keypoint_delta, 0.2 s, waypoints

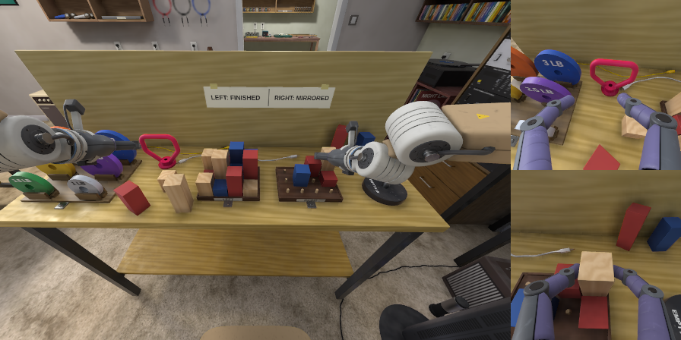R 232 331 446, 1 55 84, 100 1 -1, 35, tips 0 -26 146, 0 26 146. L -353 264 386, -14 57 81, 98 0 18, 60, tips 0 39 146, 0 -38 147. Base. Head 0 41. Camera 423, 0 66 75, 100 0 0

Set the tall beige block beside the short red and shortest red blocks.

R500502501516503498486503499t500513497i500481494 L500500500505500501496500500t500500500i500500500 B500500500
